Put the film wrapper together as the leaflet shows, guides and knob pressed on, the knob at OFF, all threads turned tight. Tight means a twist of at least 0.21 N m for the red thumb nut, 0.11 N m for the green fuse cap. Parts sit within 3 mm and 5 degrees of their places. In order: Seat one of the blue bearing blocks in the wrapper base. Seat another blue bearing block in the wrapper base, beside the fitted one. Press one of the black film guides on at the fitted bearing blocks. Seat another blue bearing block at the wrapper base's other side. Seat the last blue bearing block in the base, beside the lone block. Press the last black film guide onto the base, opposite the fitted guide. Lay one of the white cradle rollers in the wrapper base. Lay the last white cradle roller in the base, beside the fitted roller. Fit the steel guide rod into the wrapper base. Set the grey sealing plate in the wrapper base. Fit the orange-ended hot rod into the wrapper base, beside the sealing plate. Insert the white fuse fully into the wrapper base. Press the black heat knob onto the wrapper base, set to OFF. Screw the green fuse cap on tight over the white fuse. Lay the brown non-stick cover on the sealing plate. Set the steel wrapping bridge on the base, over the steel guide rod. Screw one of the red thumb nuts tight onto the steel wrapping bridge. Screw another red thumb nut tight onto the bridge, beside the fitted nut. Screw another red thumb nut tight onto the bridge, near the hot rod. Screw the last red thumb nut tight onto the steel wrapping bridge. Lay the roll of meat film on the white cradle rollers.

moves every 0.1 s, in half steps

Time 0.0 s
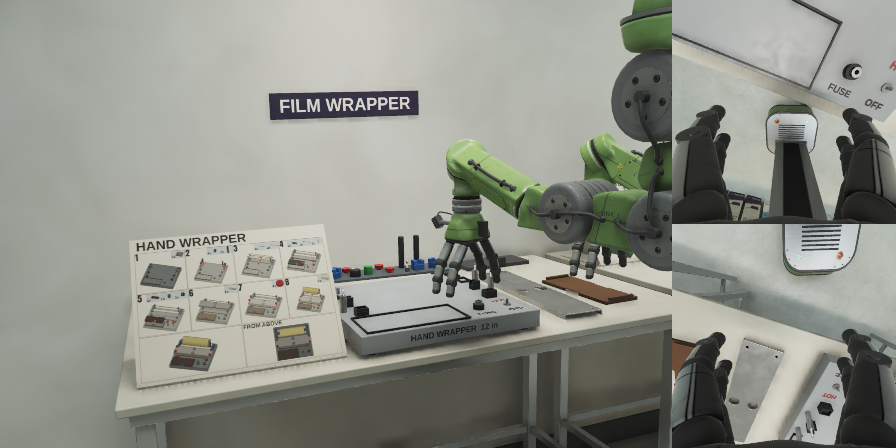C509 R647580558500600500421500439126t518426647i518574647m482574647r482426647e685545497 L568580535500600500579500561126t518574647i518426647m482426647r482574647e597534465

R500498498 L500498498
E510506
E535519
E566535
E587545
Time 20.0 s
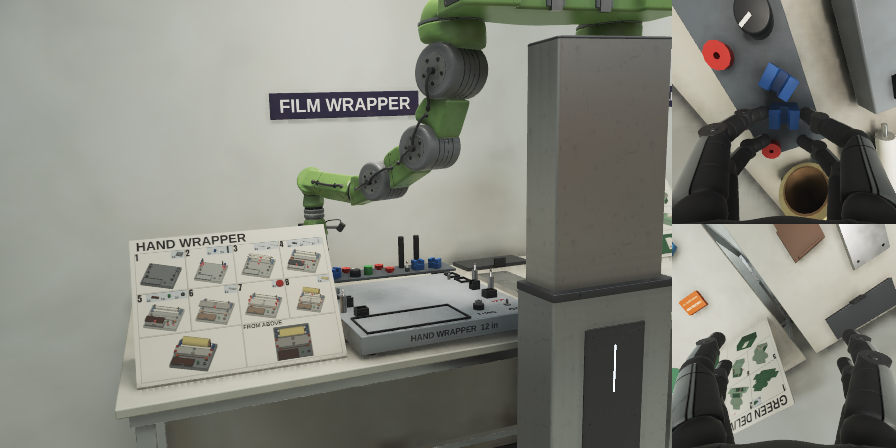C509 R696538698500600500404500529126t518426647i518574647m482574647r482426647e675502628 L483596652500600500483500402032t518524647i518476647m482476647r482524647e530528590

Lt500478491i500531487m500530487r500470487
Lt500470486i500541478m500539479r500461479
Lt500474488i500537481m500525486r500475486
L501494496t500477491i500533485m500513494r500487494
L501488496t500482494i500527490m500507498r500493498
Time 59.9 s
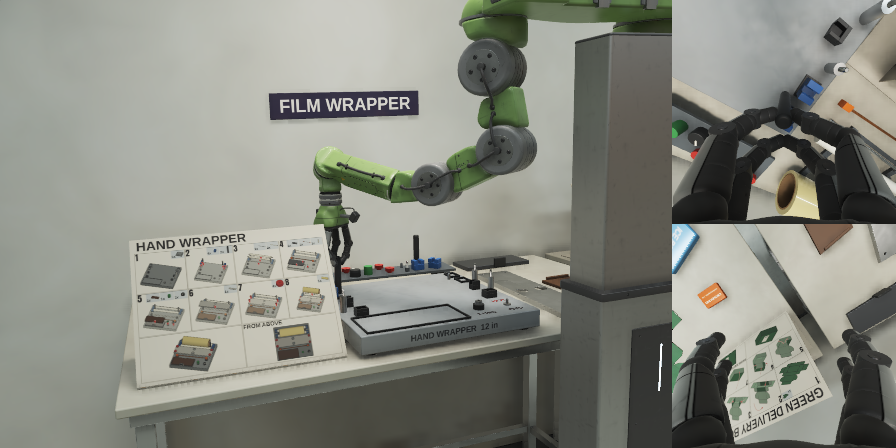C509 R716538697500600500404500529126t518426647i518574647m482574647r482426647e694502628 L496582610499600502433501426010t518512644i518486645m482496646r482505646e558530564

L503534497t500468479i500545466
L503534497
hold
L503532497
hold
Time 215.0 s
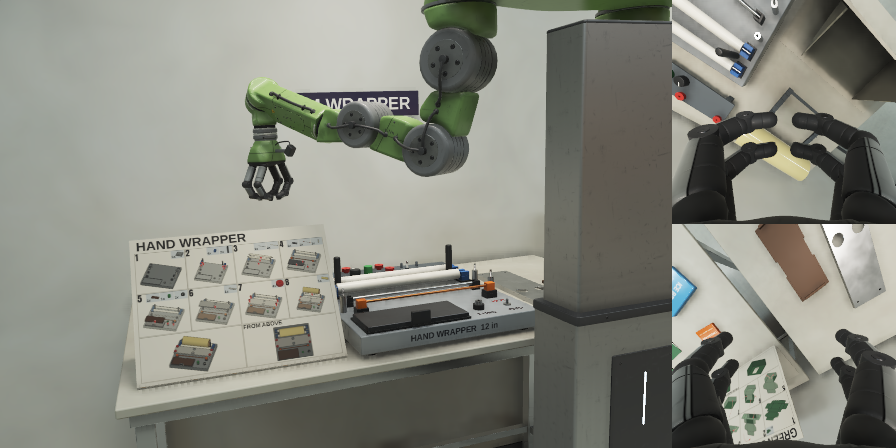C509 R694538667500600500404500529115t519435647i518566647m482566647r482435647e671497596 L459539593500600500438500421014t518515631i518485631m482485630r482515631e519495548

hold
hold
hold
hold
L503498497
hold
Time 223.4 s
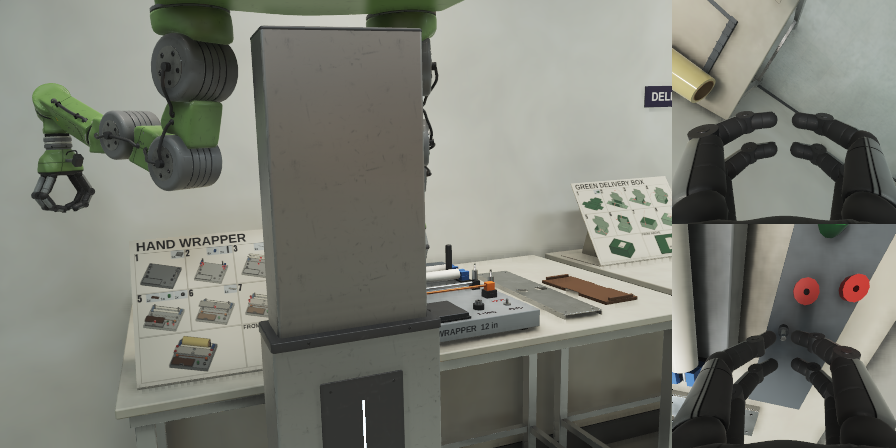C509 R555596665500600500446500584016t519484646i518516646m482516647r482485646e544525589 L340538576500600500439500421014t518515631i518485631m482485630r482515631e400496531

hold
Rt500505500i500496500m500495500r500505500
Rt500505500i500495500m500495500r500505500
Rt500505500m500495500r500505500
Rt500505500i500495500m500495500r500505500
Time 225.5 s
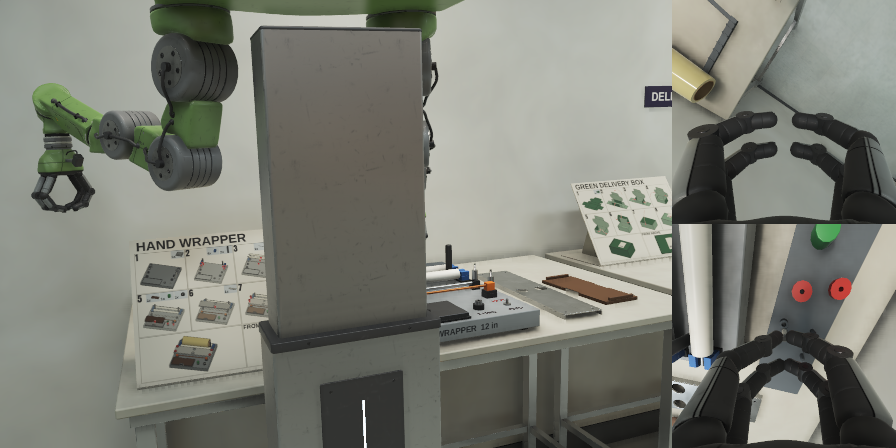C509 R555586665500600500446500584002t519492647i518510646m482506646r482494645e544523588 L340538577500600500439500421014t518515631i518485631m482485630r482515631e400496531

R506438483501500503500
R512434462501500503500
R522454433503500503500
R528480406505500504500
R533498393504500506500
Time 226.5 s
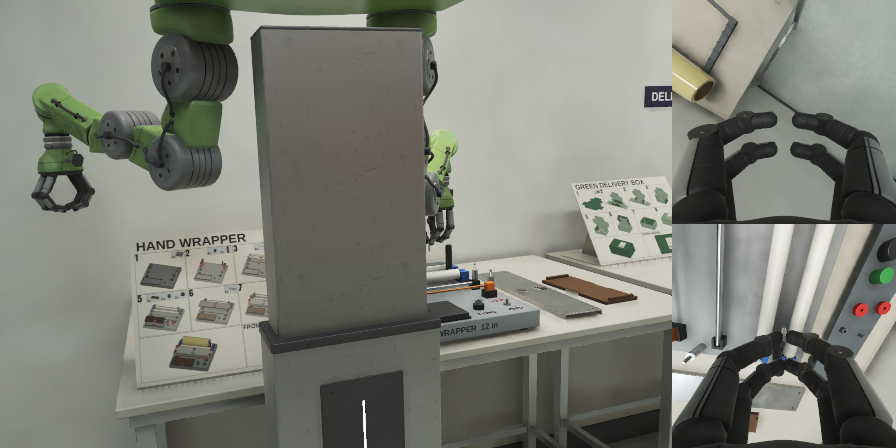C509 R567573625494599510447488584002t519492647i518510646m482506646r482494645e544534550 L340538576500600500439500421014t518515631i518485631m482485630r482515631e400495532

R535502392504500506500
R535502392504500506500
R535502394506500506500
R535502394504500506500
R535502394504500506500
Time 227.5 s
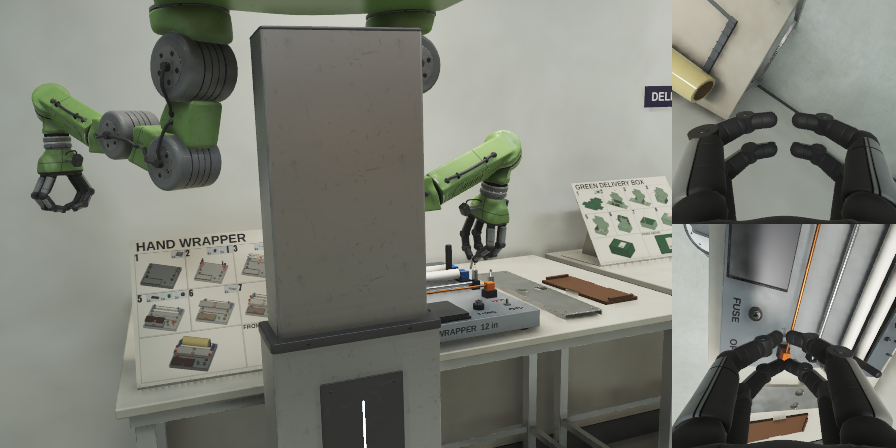C509 R584574570484596523449472581002t519492647i518510646m482506646r482494645e526532526 L340539576500600500439500421014t518515631i518485631m482485630r482515631e400495532

R516558451
R509568480
R504558495
R503536499500500500500
R501518498
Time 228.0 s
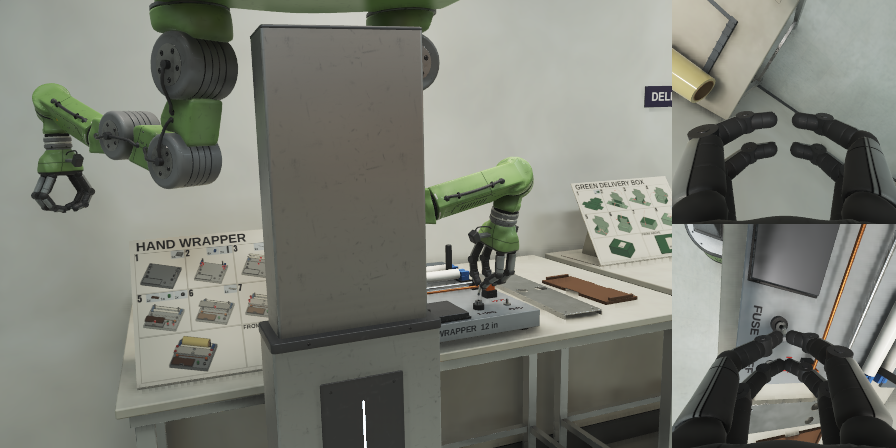C509 R586588564483596524449471581002t519492647i518510646m482506646r482494645e524534526 L340538576500600500439500421014t518515631i518485631m482485630r482515631e400496532

hold
hold
hold
hold
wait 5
R503502499
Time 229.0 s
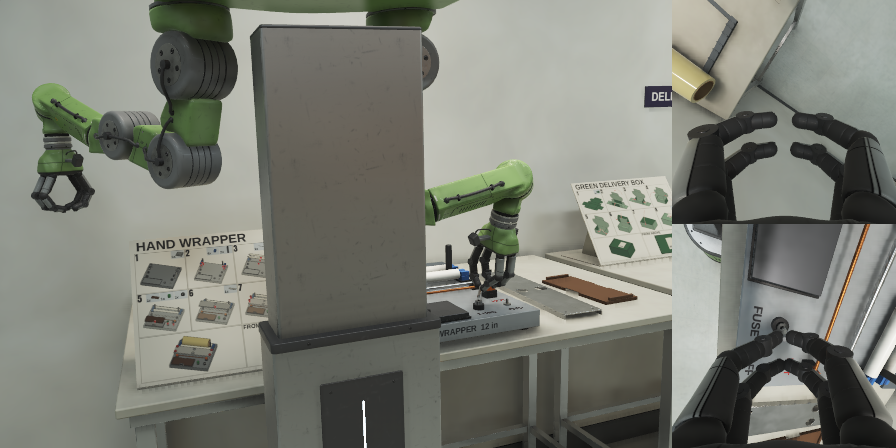C509 R586589564483596524449471581002t519492647i518510646m482506646r482494645e524535526 L340538576500600500439500421014t518515631i518485631m482485630r482515631e400496532

hold
R503500499
hold
Re502512501
R503506499
R502510501
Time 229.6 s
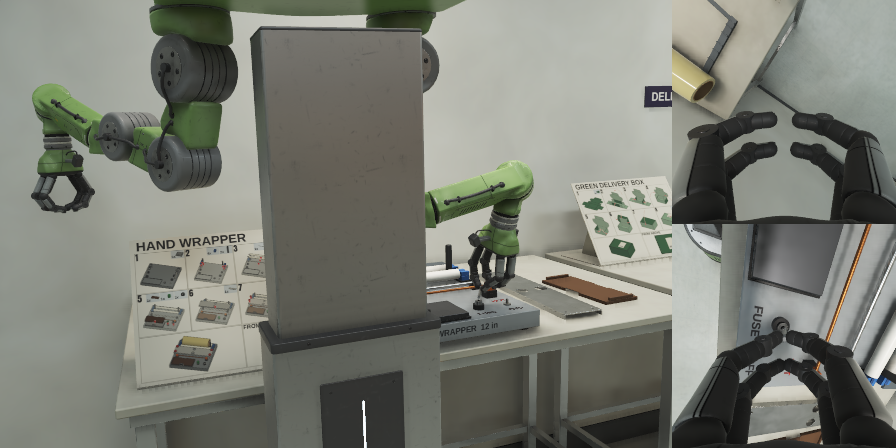C509 R586589564483596524449471581002t519492647i518510646m482506646r482494645e524537526 L340539576500600500439500421014t518515631i518485631m482485630r482515631e400496532

R502508501
R503508499
hold
R503502497
R503500497498500499500
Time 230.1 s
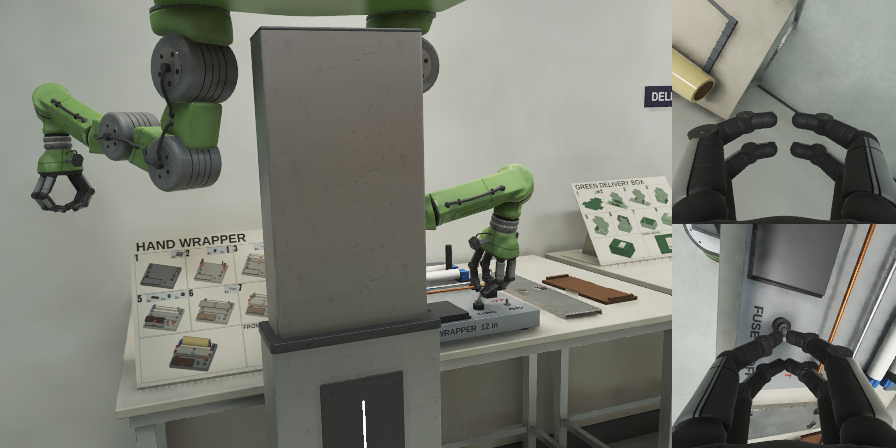C509 R586591564483596524449471581002t519492647i518510646m482506646r482494645e524537527 L340538576500600500439500421014t518515631i518485631m482485630r482515631e400496532

R503500499493500496500
R499500504484500491500
R496500507479500487500
R495498509479500487500
R496500507481500487500
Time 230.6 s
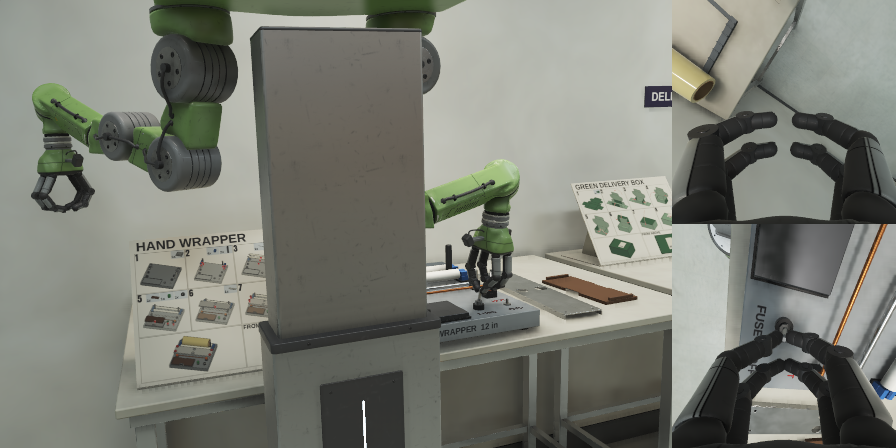C509 R586591565491599512447485583002t519492647i518510646m482506646r482494645e523537524 L340538576500600500439500421014t518515631i518485631m482485630r482515631e400496532

R498502506483500488500
R498502506485500489500
hold
R500502500496500499500
hold
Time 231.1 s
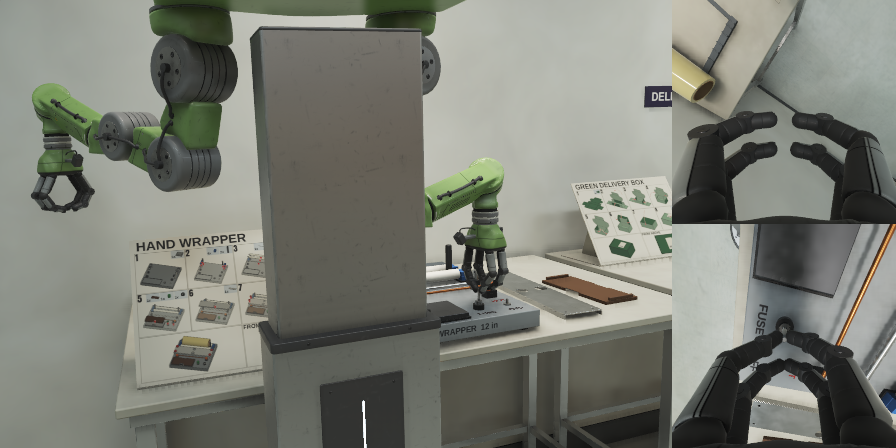C509 R585591566499600499446500584002t519492646i518510646m482506646r482494645e524537522 L340539576500600500439500421014t518515631i518485631m482485630r482515631e400496532

hold
Rt500508497i500488495m500490496r500510496
R503504499t500511495i500484493m500486494r500514494
Rm500486493r500514493
R503504499m500486493
Ri500484493r500514493
R501506498t500511495
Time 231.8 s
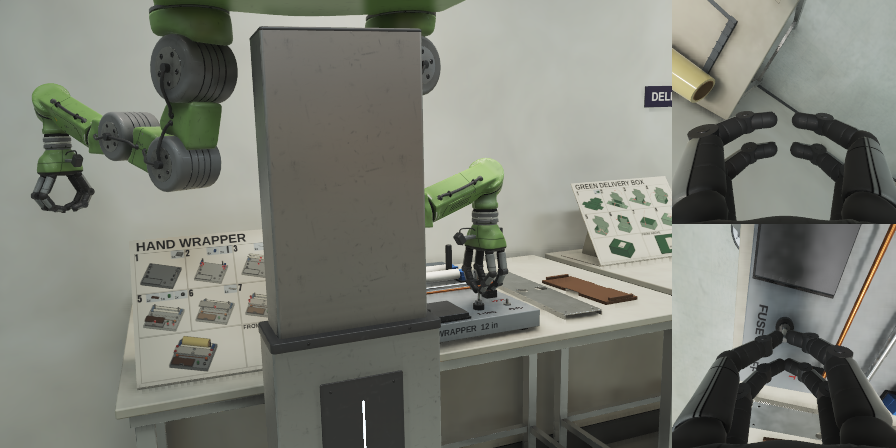C509 R585591566499600499446500584001t519493646i518509646m482506646r482495645e525537522 L340539576500600500439500421014t518515631i518485631m482485630r482515631e400496532

hold
hold
hold
R503504499t500506498i500491497m500493497r500507497
Rt500499500i500499500m500499500r500501500
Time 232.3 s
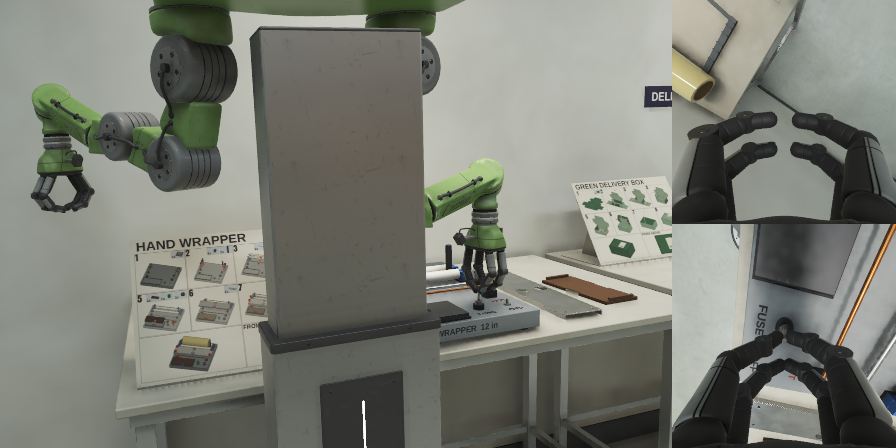C509 R585591566499600499446500584001t519493646i518509646m482506646r482495646e525537522 L340539576500600500439500421014t518515631i518485631m482485630r482515631e400496532

Ri500501500m500501500r500499500
Rt500498500i500502500m500502500r500498500
Rt500498500i500502500
Rt500497500i500503500m500502500r500497500
Rt500495500i500505500m500506500r500494500
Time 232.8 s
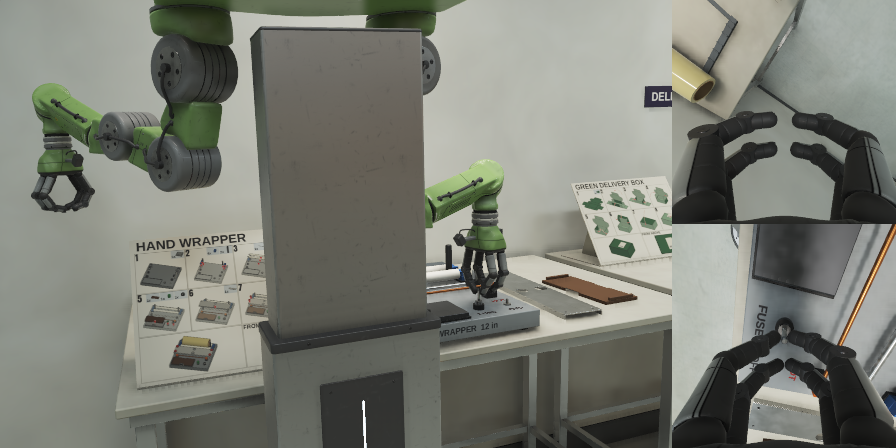C509 R585592566499600499446500584008t519489647i518513647m482509646r482491646e524537522 L340538576500600500439500421014t518515631i518485631m482485630r482515631e400496532

Ri500503500m500506500r500494500
Rm500505500
Rr500497501
hold
R503498499
Rm500501500
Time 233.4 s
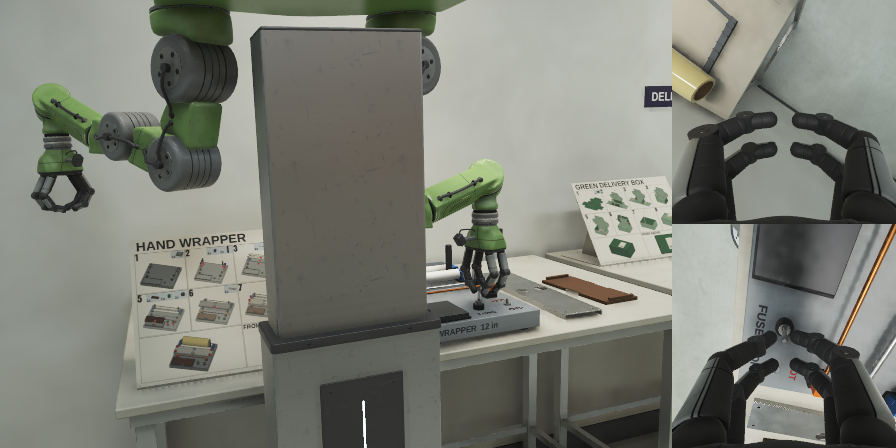C509 R585592566499600499446500584014t519485647i518515647m482514646r482485647e525537522 L340538576500600500439500421014t518515631i518485631m482485630r482515631e400496532

hold
hold
R501488498
R501476498
R501472498
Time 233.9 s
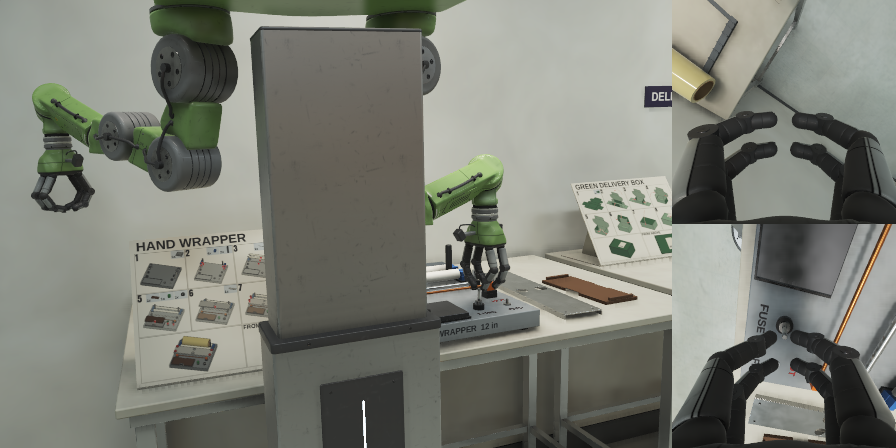C509 R585589566499600499446500584014t519485647i518515647m482515646r482485647e524536522 L340538576500600500439500421014t518515631i518485631m482485630r482515631e400496532

R501474498503500499500
R501484498
R501494498
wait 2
Rr500499500
Rt500491503i500508503m500508503r500491503
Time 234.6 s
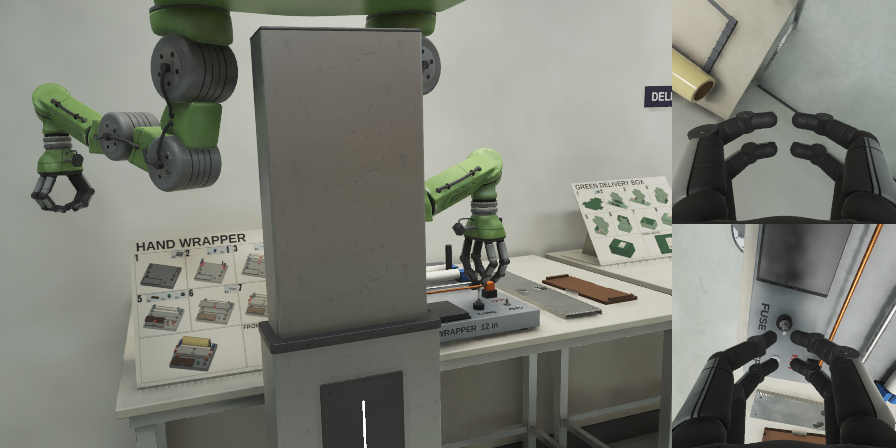C509 R585585566500600500446500584014t519485647i518515647m482515646r482485647e524535521 L340538576500600500439500421014t518515631i518485631m482485630r482515631e400496532

Rt500472505i500527505m500527505r500472505
Rt500454503i500547503m500547503r500454503
Rt500454498i500550497m500550498r500450497
Rt500465495i500536495m500537495
Rt500482495i500519495r500481495
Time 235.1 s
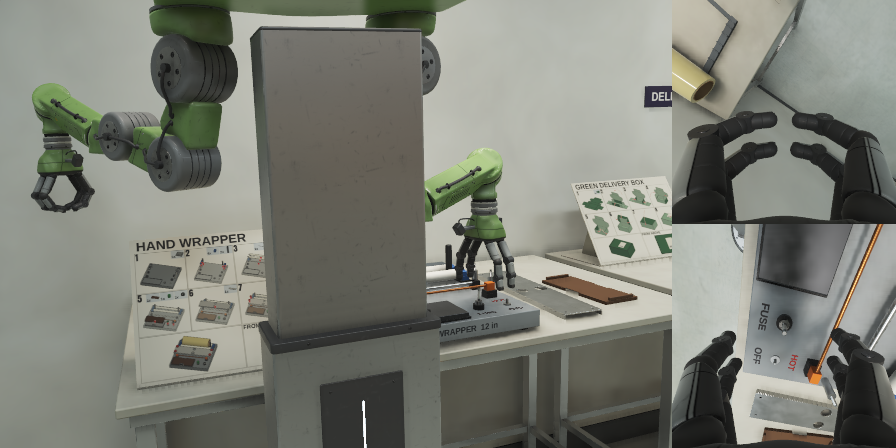C509 R585585566500600500446500584109t519437650i518562650m482562650r482438650e524535521 L340538576500600500439500421014t518515631i518485631m482485630r482515631e400496532

hold
Rm500502499
Rt500506500i500498500m500498500r500502500
Rt500509500i500495500m500495500r500505500
Rt500506500
Rt500504500i500496500m500496500r500504500
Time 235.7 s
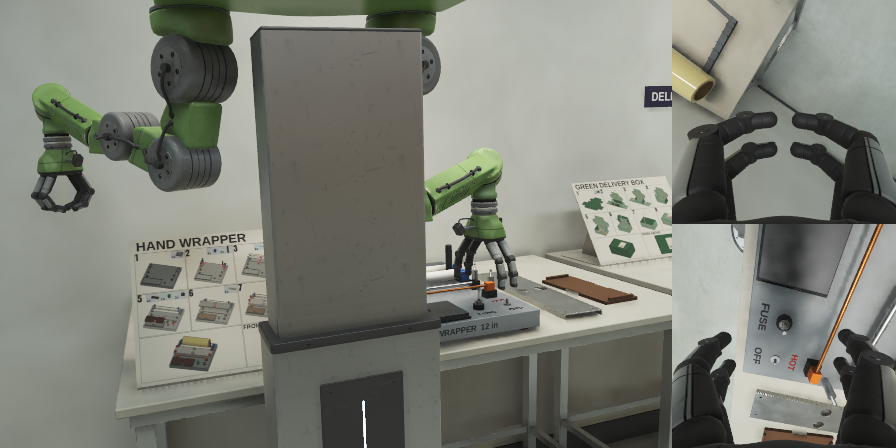C509 R585585566500600500446500584118t519434647i518568647m482568647r482432647e524535521 L340538576500600500439500421014t518515631i518485631m482485630r482515631e400496532

Ri500496500m500496500r500504500
Rt500502500i500496500m500496500
Rt500502500i500496500m500496500r500503500
Rt500502500i500497500m500496500r500503500
Rt500503500i500497500m500496500r500503500
Ri500497499m500497499r500503499
Rt500503499i500497499m500497499r500503499
Rt500503500i500496500m500496500r500503500
Rt500503500i500495500m500495500r500505500
Rt500503500i500495500m500495500r500505500
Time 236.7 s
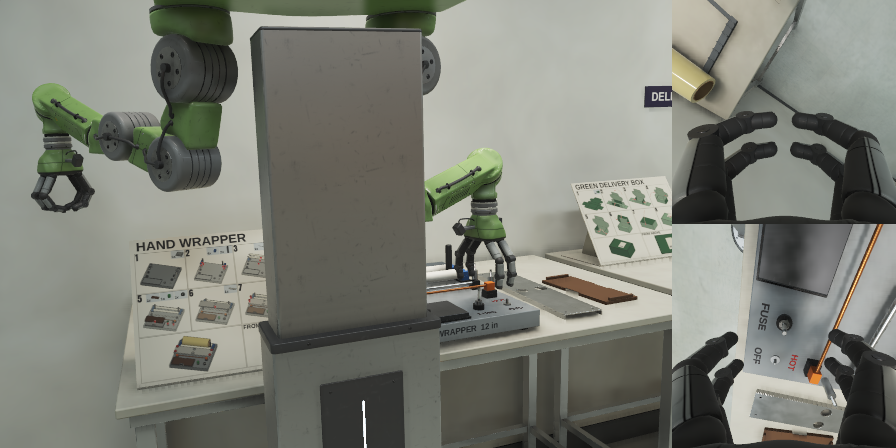C509 R585585566500600500446500584100t519441647i518557647m482557647r482442647e524535521 L340538576500600500439500421014t518515631i518485631m482485630r482515631e400496532

Rt500503500i500495500m500495500
Rt500503500i500495500m500495500r500504500
Rt500503500i500495500m500495500r500505500
Rt500503500i500495500m500495500r500505500
Rt500504500i500495500m500495500r500505500
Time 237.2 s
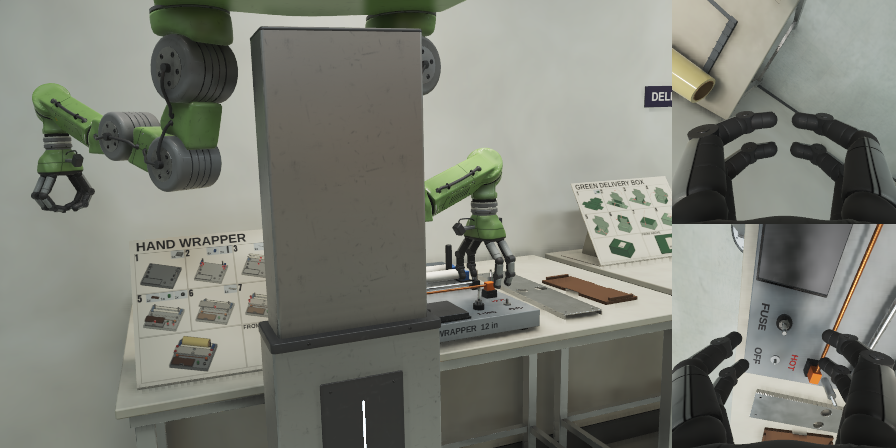C509 R585585566500600500446500584088t519446646i518550647m482550646r482449647e524535521 L340538576500600500439500421014t518515631i518485631m482485630r482515631e400496532

Rt500504500i500495500m500495500r500505500
Rt500504500i500495500m500495500r500505500
Rt500504500i500495499m500495498r500505500
Rt500504500i500495497m500495496r500505499
Rt500504500i500495494m500494493r500505496
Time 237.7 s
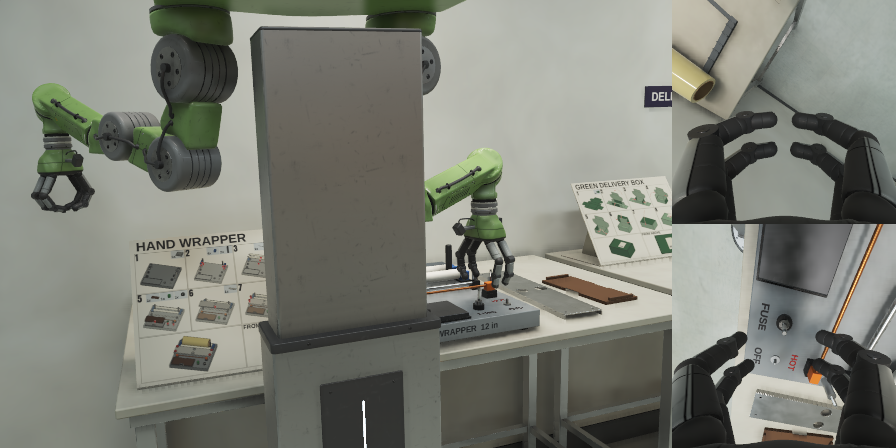C509 R585585566500600500446500584076t519451646i518543646m482543645r482455646e524535521 L340538576500600500439500421014t518515631i518485631m482485630r482515631e400496532

Rt500504500i500495493m500495493r500505494
Rt500504499i500495493m500496493r500505493
Rt500504497i500495493m500496493r500505493
Rt500505494i500495493m500495493r500505493
Rt500505493i500496493m500495494r500505493
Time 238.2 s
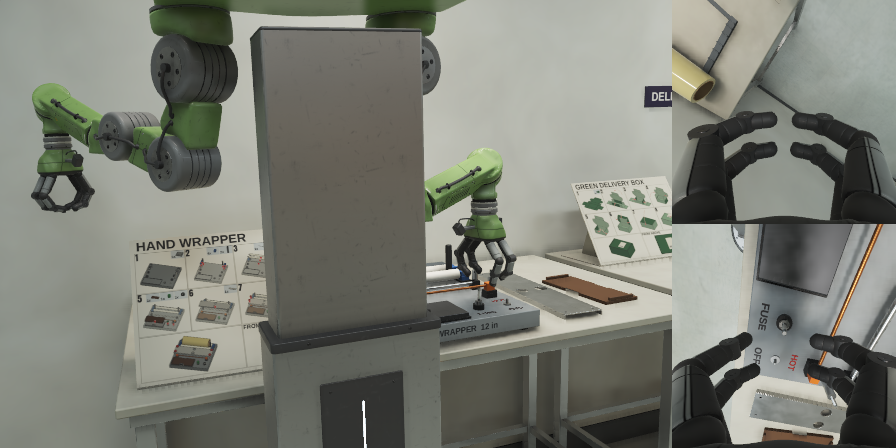C509 R585585566500600500446500584059t519459642i518534634m482533633r482465636e524535521 L340538576500600500439500421014t518515631i518485631m482485630r482515631e400496532

Rt500506493i500496496m500495497r500504494
Rt500505494i500496498m500495499r500504496
Rt500505494i500495500m500495500r500504498
Rt500504494i500495500m500495500r500504499
Rt500504496i500495500m500495500r500505500
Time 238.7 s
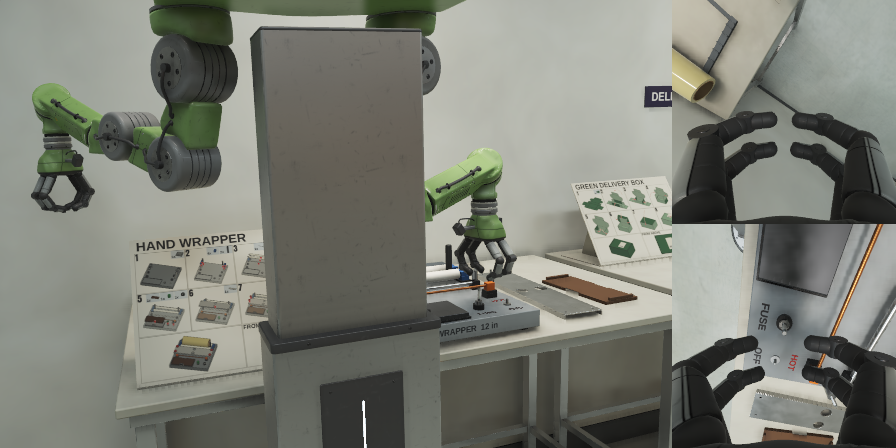C509 R585585566500600500446500584044t519467632i518527631m482526631r482471631e524535521 L340538576500600500439500421014t518515631i518485631m482485630r482515631e400496532

Rt500504498i500495500m500495500r500505500
Rt500504499i500495500m500495500r500505500
Ri500495500m500495500r500505500
Rt500505500i500495500m500495500r500505500
Rt500506500i500495500m500495500r500505500
